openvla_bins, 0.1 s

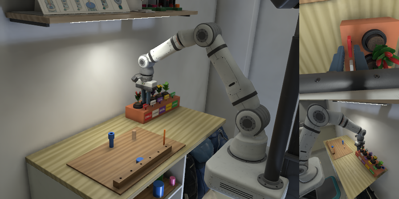R -20 8 1535, -2 93 37, -79 -24 57, 18. Base. Camera 665, 3 -94 -35

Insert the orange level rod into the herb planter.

131 129 116 128 119 125 49 128 128 128
